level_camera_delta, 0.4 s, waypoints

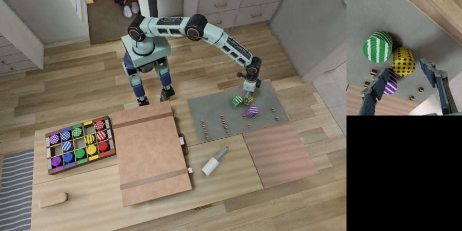R 486 1033 546, 27 95 -14, 48 0 88, 78. Base. Camera 1116, -1 93 37, 100 1 0

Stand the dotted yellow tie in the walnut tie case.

R500503500500500500500 B500501500
